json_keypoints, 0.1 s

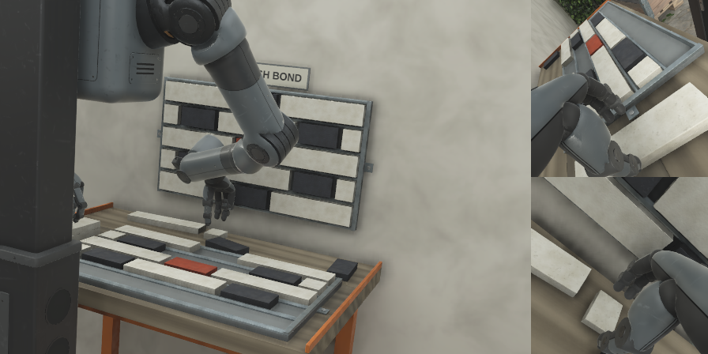R 570 -56 51, 0 0 -100, 100 0 0, 57, tips 17 10 124, 27 83 125, 6 84 125, -13 40 66. L 302 237 59, 0 0 -100, 7 100 0, 57, tips 17 -10 124, 27 -84 125, 6 -84 125, -13 -40 66. Base. Camera -889 -742 489, 92 35 -19, 37 -92 10
{"right": {"points": [570.1, -55.9, 170.7, 531.4, -56.0, 50.8, 608.3, -56.2, 50.6], "thumb": [17.0, 10.1, 123.6], "index": [26.9, 83.4, 124.9], "middle": [5.6, 83.8, 125.1], "ring": [-13.1, 40.4, 66.3]}, "left": {"points": [302.1, 237.2, 179.1, 304.9, 275.8, 59.2, 299.5, 198.7, 59.1], "thumb": [16.6, -10.0, 123.6], "index": [26.9, -83.6, 125.0], "middle": [5.6, -83.9, 124.9], "ring": [-13.1, -40.2, 66.5]}, "base": [0.0, 0.0, 0.000]}

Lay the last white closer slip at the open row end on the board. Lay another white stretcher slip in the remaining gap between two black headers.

{"right": {"points": [573.4, -55.6, 165.1, 534.7, -55.8, 45.2, 611.5, -55.9, 45.0], "thumb": [17.1, 10.0, 123.7], "index": [26.6, 83.4, 124.9], "middle": [5.6, 83.9, 125.1], "ring": [-13.3, 40.4, 65.5]}, "left": {"points": [302.1, 237.5, 179.1, 305.0, 276.1, 59.1, 299.6, 199.0, 59.1], "thumb": [16.7, -10.1, 123.7], "index": [26.7, -83.5, 125.0], "middle": [5.6, -84.1, 124.8], "ring": [-13.2, -40.0, 66.2]}}
